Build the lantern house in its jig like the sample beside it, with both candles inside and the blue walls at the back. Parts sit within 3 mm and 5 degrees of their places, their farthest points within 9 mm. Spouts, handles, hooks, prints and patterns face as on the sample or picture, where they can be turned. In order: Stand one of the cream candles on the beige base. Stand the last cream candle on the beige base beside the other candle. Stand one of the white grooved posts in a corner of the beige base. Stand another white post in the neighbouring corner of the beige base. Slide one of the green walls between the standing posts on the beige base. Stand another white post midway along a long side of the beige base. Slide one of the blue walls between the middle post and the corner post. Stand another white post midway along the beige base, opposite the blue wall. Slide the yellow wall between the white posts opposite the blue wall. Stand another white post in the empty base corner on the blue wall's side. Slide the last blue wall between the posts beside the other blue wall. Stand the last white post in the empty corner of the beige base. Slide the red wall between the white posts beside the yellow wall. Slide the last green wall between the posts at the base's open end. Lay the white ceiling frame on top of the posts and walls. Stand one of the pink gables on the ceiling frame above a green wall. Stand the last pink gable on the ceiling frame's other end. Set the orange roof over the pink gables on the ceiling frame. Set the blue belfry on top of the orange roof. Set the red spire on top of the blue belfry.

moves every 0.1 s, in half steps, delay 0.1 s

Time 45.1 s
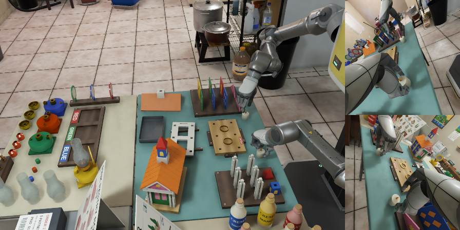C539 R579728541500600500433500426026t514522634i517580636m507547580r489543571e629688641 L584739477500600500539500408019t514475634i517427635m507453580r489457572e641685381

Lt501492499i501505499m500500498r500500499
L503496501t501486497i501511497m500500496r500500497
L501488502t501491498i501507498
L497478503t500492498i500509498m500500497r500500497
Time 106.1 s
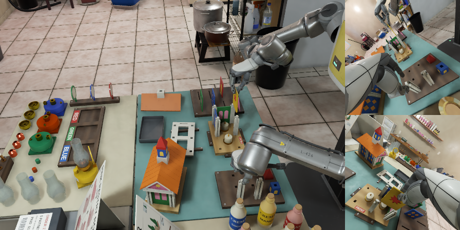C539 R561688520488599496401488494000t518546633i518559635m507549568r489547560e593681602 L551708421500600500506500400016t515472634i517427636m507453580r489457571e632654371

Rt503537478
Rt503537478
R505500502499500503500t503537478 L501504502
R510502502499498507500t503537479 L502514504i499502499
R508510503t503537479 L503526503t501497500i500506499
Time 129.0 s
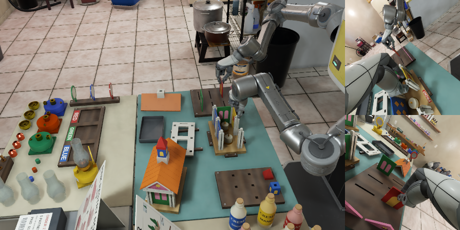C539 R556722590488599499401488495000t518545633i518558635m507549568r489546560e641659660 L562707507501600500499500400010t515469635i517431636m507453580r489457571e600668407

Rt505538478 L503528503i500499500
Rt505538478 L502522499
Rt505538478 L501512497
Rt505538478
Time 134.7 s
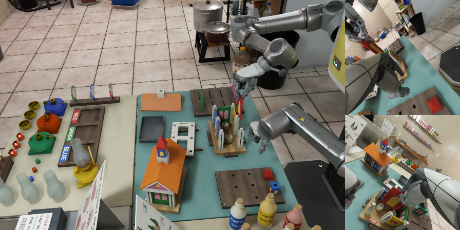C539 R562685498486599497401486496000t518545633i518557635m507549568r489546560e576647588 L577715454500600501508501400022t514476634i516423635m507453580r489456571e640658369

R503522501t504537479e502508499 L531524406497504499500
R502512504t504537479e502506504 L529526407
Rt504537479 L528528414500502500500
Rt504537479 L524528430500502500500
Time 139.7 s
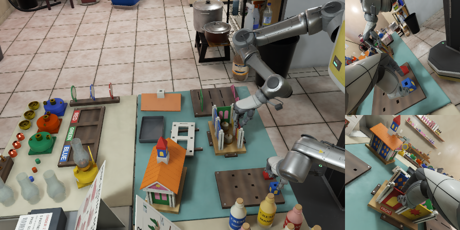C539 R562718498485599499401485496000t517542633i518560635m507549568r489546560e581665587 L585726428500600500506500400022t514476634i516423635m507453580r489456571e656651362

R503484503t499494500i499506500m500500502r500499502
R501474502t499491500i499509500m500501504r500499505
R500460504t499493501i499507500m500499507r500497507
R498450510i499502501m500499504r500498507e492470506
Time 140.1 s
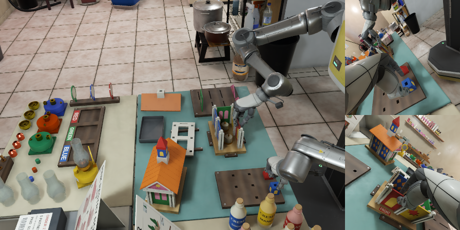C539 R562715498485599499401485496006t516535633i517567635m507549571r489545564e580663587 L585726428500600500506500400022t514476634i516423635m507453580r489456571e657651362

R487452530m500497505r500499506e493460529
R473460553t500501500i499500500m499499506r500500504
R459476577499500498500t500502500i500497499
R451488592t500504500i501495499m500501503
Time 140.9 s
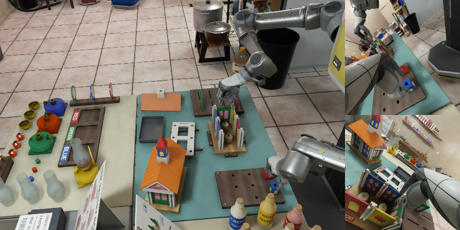C539 R547706526486599499401486496004t516536634i517565635m507547580r489543571e588650619 L585726428500600500506500400022t514476634i516423635m507453580r489456571e657651362

R447512599t500498501i500502501m500500501
R446512600t499496501r500500501
R447516599500500500500e544482561
R450518596e536478548
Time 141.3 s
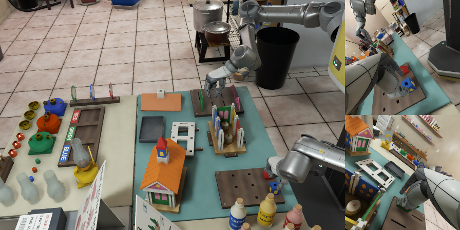C539 R534709550487599500401487495004t516536634i517565636m507547581r489543572e597646633 L585726428500600500506500400022t514476634i516423635m507453580r489456571e657651362

R460520579500500500500e529486535
R471520554t500501500i500499500e521502523
R483526531t501504500i500495500
R495534513500500500500t501505500i500494500
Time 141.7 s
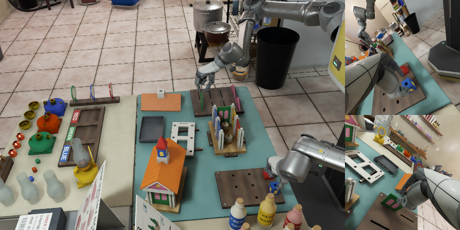C539 R527714562488599500401488495002t516538634i517564636m507547581r489543572e602645639 L585726428500600500506500400022t514476634i516423635m507453580r489456571e657651362

R501536502t501505500i501494500
R502532499t501504500i501494500
R502522499t501504500
Rt501510496i502487495m500500499r500500499
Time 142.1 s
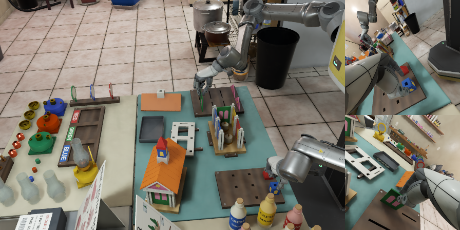C539 R527721562488599500401488495000t517542635i518559637m507547581r489543572e602650638 L585726428500600500506500400022t514476634i516423635m507453580r489456571e657651362

Rt503526487i505472485m500500497r500500497
Rt505540476i509459473m500500496
R503500501t506541475i509460472r500500497
Rt506540476m500500497r500500497
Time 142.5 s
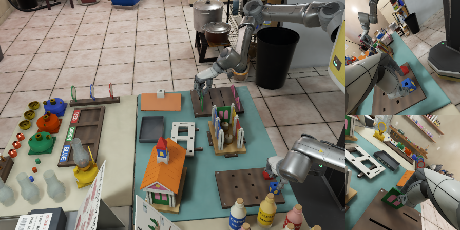C539 R527721562488599500401488495000t518544633i518557635m507547577r489543569e603650638 L585726428500600500506500400022t514476634i516423635m507453580r489456571e657651362

Rt505540477m500500497r500500497
Rt505539477i509459472m500500497r500500497
R504498500t505539477m500500497r500500497
Rt505538477m500500497r500501497
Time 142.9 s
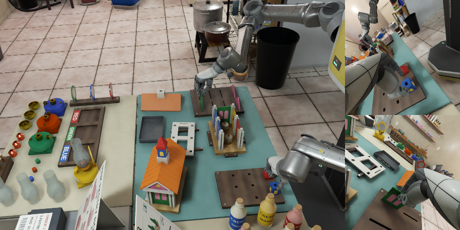C539 R527721562488599500401488495000t518545633i518557635m507547573r489544565e603650638 L585726428500600500506500400022t514476634i516423635m507453580r489456571e657651362

Rt505538477m500500497r500501497
Rt505538477m500500497
R500496500t505538477i509458472m500500497r500501498
R501484502t505538478m500501498
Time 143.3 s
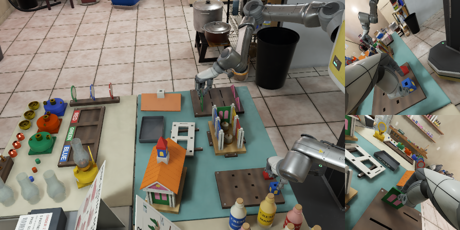C539 R527721562488599500401488495000t518545633i518558635m507547570r489545562e603650638 L585726428500600500506500400022t514476634i516423635m507453580r489456571e657651362

R503470501500498500500t505538478m500501498r500501499
R503460501500490500500t505538478r500502499
R503450497498480501500t505538478e502458510
R505434491498472501500t505538478e506446515
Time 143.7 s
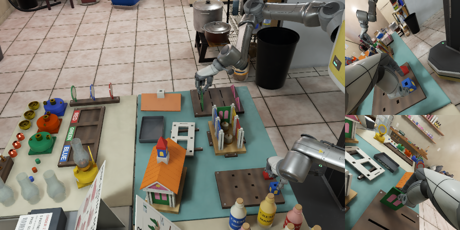C539 R527715562488599499401488490000t518545633i518558635m507548568r489547560e603644640 L585726428500600500506500400022t514476634i516423635m507453580r489456571e657651362

R509424485500466500500t505538478e509438516
R512422473500462500500t505538478e503436507
R514426461498460501500t505538478
R518432451497460499500t505538478
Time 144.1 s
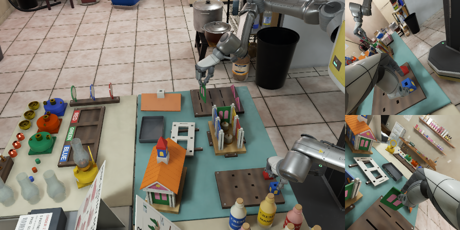C539 R529698556488599495408487462000t518545633i518558635m507548567r489547560e605632642 L585726428500600500506500400022t514476634i516423635m507453580r489456571e657651362

R521442443497462499500t505538478
R523454433499462498500t505538478
R525464428500460500500t504538478
R526470425498460501500t504538478
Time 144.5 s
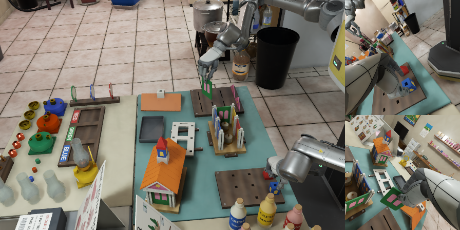C539 R533689544490599492420487441000t518545633i518558635m507548567r489547560e601623638 L585726428500600500506500400022t514476634i516423635m507453580r489456571e657651362

R528478424497462499500t504538478e469466459
R528484424497462499500t504538478
R528488420497462499500t504538478
R528492420499462498500t504538478
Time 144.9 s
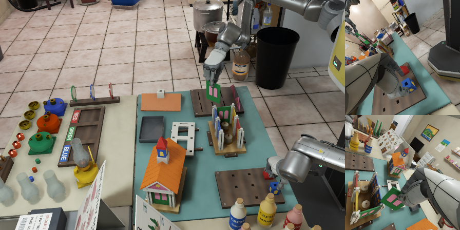C539 R539685525494599488443486419000t518545633i518558635m507548567r489547560e594617629 L585726428500600500506500400022t514476634i516423635m507453580r489456571e657651362

R528494420500460500500t504538478
R527494423498460501500t504538478
R529494422497462499500t504538478
R527494423499462498500t504538478
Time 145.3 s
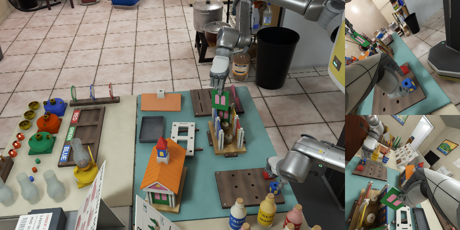C539 R543684510497599486466486407000t518545633i518558635m507548567r489547560e587611616 L585726428500600500506500400022t514476634i516423635m507453580r489456571e657651362

R526496421500462500500t504538478
R527498423498462501500t504538478
R527504432499464498500t504538478i509458471e469542439
R521508449499472498500t504538478e476540450
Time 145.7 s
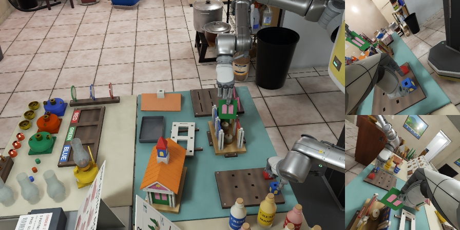C539 R549684491502599486495486401000t518545633i518558635m507548567r489547560e580614602 L585726428500600500506500400022t514476634i516423635m507453580r489456571e657651362

R516512467497482499500t504538478e485532465
R509516485498490501500t504538478e489530481
R505518498t504538478e494522492
R502510504t504538478
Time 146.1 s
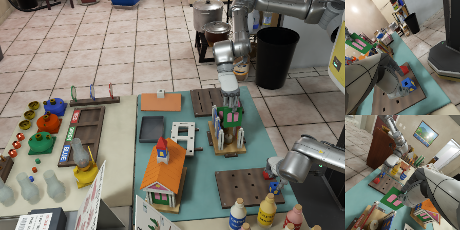C539 R551688486504599486504485401000t518545633i518558635m507548567r489547560e578618597 L585726428500600500506500400022t514476634i516423635m507453580r489456571e657651362

Rt504538478
Rt504538478
Rt504538478
Rt504538478
Rt504538478
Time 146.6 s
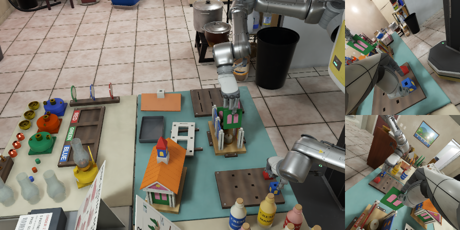C539 R551688487504599485504485401000t518545633i518557635m507548567r489547560e578619597 L585726428500600500506500400022t514476634i516423635m507453580r489456571e657651362

R502498504t504538478
Rt504537478
R502498504t504537478
Rt504537478
Rt504538478
Rt504537478
R501500502t504537478
R499502503498502501500t504537478
R502508504t504537478
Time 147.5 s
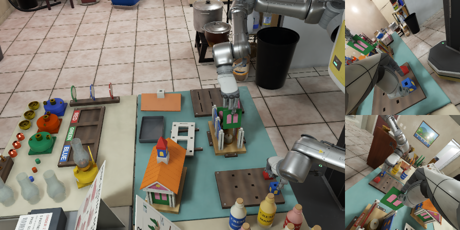C539 R550689487504599485504485401000t518545633i518557635m507548567r489547560e578619597 L585726428500600500506500400022t514476634i516423635m507453580r489456571e657651362

R502518504t504537478
R497522503500500496500t504537479i509457471
R494516501500500491500t504537479
R498508501500500491500t504537479
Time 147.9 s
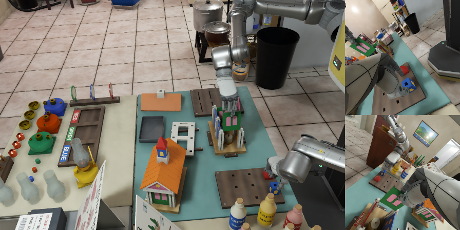C539 R550692487507599485503485401000t518545633i518558635m507548567r489547560e577623597 L585726428500600500506500400022t514476634i516423635m507453580r489456571e657651362

Rt504537479
R508504503499500503500t504537479
R510508502499500507500t504537479
R510520502500500509500t504537479
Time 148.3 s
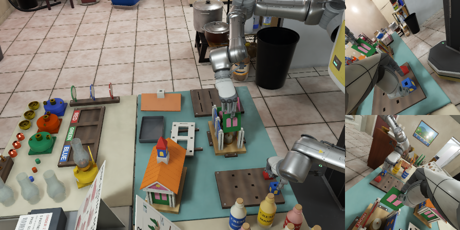C539 R550694487506599485503484401000t518545633i518558635m507548567r489547560e577624597 L585726428500600500506500400022t514476634i516423635m507453580r489456571e657651362

R510528502499500512500t504537479e499494494
R510538502498500510500t504537479e498504496
R508546503t504537479e496518491
R503554503t504537479e494532487
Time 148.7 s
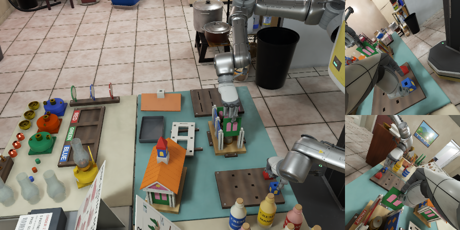C539 R552704487501599484504484401000t518545633i518558635m507548567r489547560e577624596 L585726428500600500506500400022t514476634i516423635m507453580r489456571e657651362

R502564504501500502500t504537479e495546489
R501556502t504537479e495540489
R505554502500500500500t504537479
R503540501t504537479
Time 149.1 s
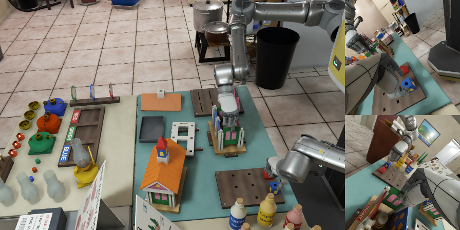C539 R551715487501599484504484401000t518545633i518558635m507548567r489547560e576632594 L585726428500600500506500400022t514476634i516423635m507453580r489456571e657651362

R503526501t504537479
R503510501t504537479
R503502503t504537479
Rt504537479
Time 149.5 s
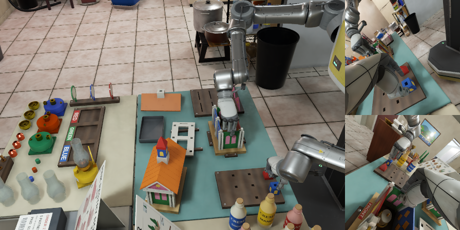C539 R551718487500599484504484401000t518545633i518558635m507548567r489547560e576635594 L585726428500600500506500400022t514476634i516423635m507453580r489456571e657651362

Rt504537479
Rt503533482i508460474
R503498501t501516493i503480491
Rt500500499i500501500
R503496501t500499500
Ri498501500
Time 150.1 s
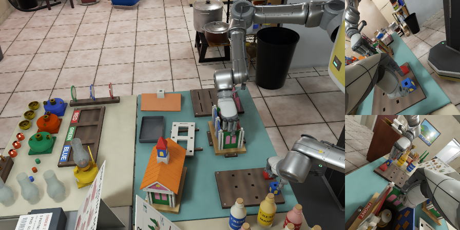C539 R551718487501599484504484401000t517543633i519559636m507548567r489547560e576634594 L585726428500600500506500400022t514476634i516423635m507453580r489456571e657651362

hold
R503494503t500499500i500501500
R503488503t499495500i499505499m500500502r500499502
R503480501t499491500i499509499r500498505
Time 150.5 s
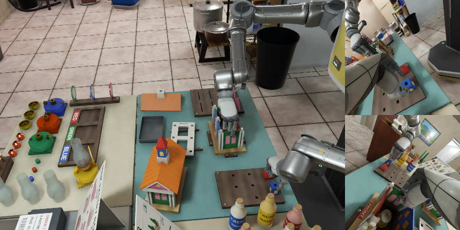C539 R551717487500599484504484401000t517541633i518561635m507548568r489547560e576634594 L585726428500600500506500400022t514476634i516423635m507453580r489456571e657651362

R502468499t499493501i499507500m500500506r500499506
R500458500503500501500m500499509r500499506
R485456500509500500500r500499505
R468462497515498500500t500499500m499501504r500498504
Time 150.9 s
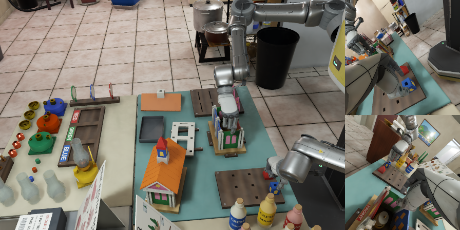C539 R550710487500599487504487401008t516534634i517568635m507547577r489545568e576629594 L585726428500600500506500400022t514476634i516423635m507453580r489456571e657651362

R457474492518498501500t500499500i500501500m499500502r500499503e491486454
R457488492516498502500m500500502e491490449
R470502496512500501500t500499500i499500500r500500501e494500461
R487518499507500501500i499500500m500500502
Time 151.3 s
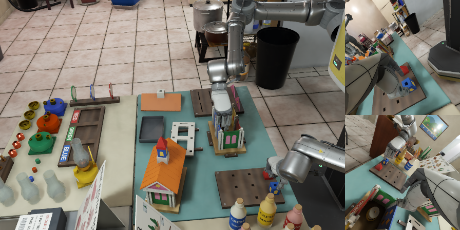C539 R542707486500600497505497400009t516533634i517569636m507547579r489544571e575627586 L585726428500600500506500400022t514476634i516423635m507453580r489456571e657651362

R496522502504500500500
R502522504
R503514503
R503506501
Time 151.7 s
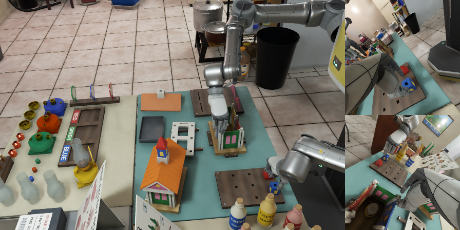C539 R541712486501600500505500400010t516532634i516569636m507547580r489544571e574630584 L585726428500600500506500400022t514476634i516423635m507453580r489456571e657651362

hold
Ri500499500
Rt501504500i501495500
hold
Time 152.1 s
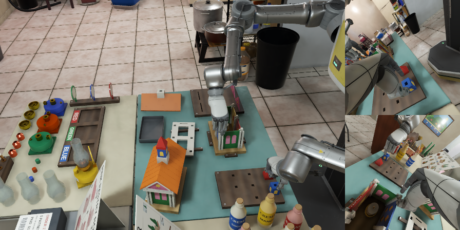C539 R541712486500600500505500400008t516533634i517568636m507547581r489544571e574630584 L585726428500600500506500400022t514476634i516423635m507453580r489456571e657651362

Rt501504500i501494500
Rt500504500i500495500
Ri500495500
Rt500504500i500494500
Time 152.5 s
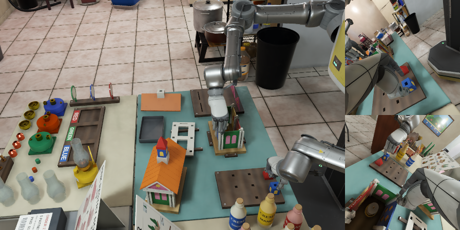C539 R541712486500600500505500400000t516538634i517561636m507547581r489544571e574630584 L585726428500600500506500400022t514476634i516423635m507453580r489456571e657651362

Rt500501500i500497499
Rt500506498i501492497m500500498r500500499
Rt501512496i502488495m500500496r500500497
Rt501515495i502486495
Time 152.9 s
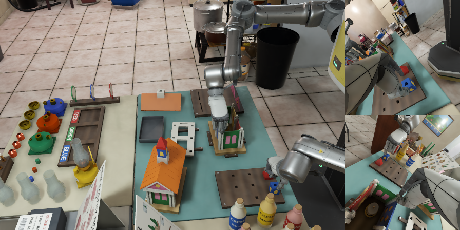C539 R541712486500600500505500400000t517538634i517559636m507548579r489544570e574630584 L585726428500600500506500400022t514476634i516423635m507453580r489456571e657651362

Rt501515495i502486495m500500497r500500497
Rt501515495m500500497r500500497
Rt501514495m500500497r500500497
Rt501514495m500500497r500500497
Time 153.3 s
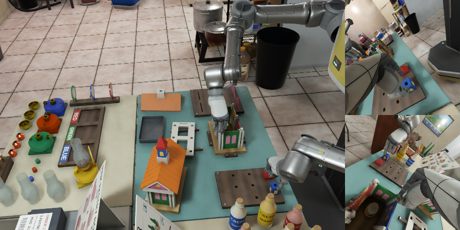C539 R541712486500600500505500400000t517539634i517559636m507548574r489544566e574630584 L585726428500600500506500400022t514476634i516423635m507453580r489456571e657651362

Rt501514495m500500497r500501497
R505498502t501514495m500500497r500501497
R507498501t501514495m500500497r500501497
Rt501514495m500500497
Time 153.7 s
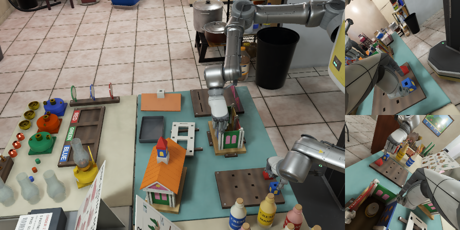C539 R541712486500600500505500400000t517539634i517559636m507548571r489545562e574630584 L585726428500600500506500400022t514476634i516423635m507453580r489456571e657651362

Rt501514495m500500497r500501498
Rt501514495m500501498
Rt501513496i502487495r500501499
Rt500506498i501494498
R503498503t500499500i500501500m500499501r500499501
hold
Ri500501500
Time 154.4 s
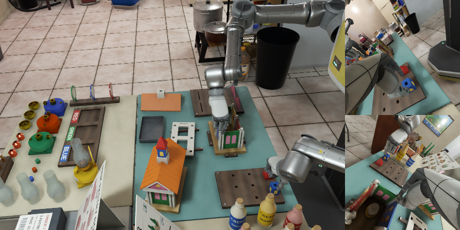C539 R541712486500600500505500400001t516537634i517561636m507548569r489545561e574630584 L585726428500600500506500400022t514476634i516423635m507453580r489456571e657651362

Rt500499500
Rt500498500i500502500
Rt499494500i499507500m500500502r500500502
Rt499492500i499512499r500499505
Ri499509499m500499507r500499506
Rt499497500i499504500r500499506
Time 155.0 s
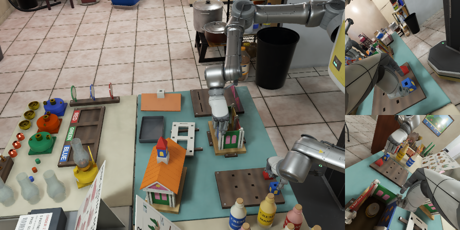C539 R541712486500600500505500400014t515529634i516572635m507547574r489544567e574630584 L585726428500600500506500400022t514476634i516423635m507453580r489456571e657651362

Rt500500501m500500505r500500505
Rt500501500m500501504
Rm500500502r500500502
Rm500500502
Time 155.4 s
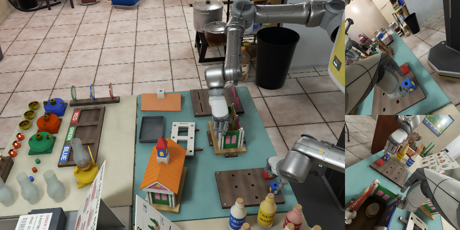C539 R541712486500600500505500400013t515530634i516572636m507547578r489544571e574630584 L585726428500600500506500400022t514476634i516423635m507453580r489456571e657651362

R503496503m500500502
hold
R501488502
R501478502
R503464501
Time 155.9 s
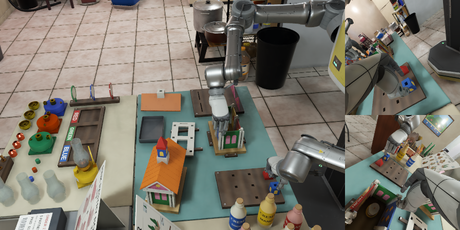C539 R541711486500600500505500400013t515530634i516572636m507547580r489544571e574628584 L585726428500600500506500400022t514476634i516423635m507453580r489456571e657651362

R503458503
R492468508499502503500
R480488513500502504500t500499500e499496498
R463512521501504506500t499497500i500502500e498512496
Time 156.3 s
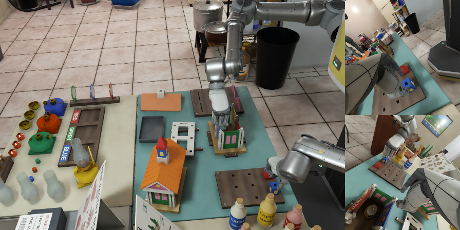C539 R540704486499600500504500400013t515530634i516572636m507547580r489544571e575625586 L585726428500600500506500400022t514476634i516423635m507453580r489456571e657651362

R445532529500506509500e500526500
R433546536499506512500e497540499
R425550539499508513500
R424556542500508515500
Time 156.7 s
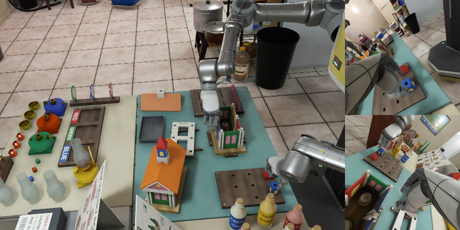C539 R525713494492600500500500400017t515527634i516573636m507547580r489544571e575632586 L585726428500600500506500400022t514476634i516423635m507453580r489456571e657651362

R424558542500508515500
R424560540500508515500
R427560538500508515500
R436556534500508515500e501550471
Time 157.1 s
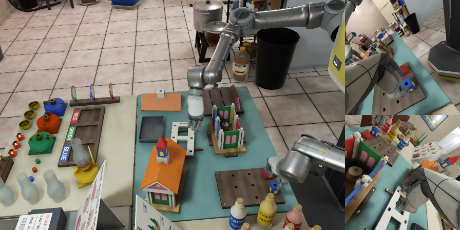C539 R508726502482598501494500400017t515527634i516574636m507547580r489544571e575644584 L585726428500600500506500400022t514476634i516423635m507453580r489456571e657651362

R450548526501508513500
R470536515
R488524507501502506500
R502514504
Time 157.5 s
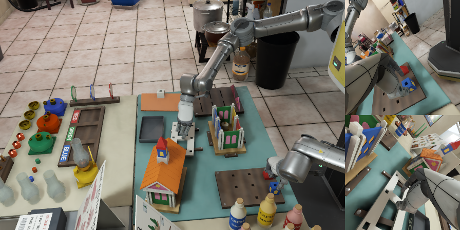C539 R501735505477597502491500400017t515527634i516574636m507547580r489544571e576651580 L585726428500600500506500400022t514476634i516423635m507453580r489456571e657651361

R503504503
hold
hold
hold
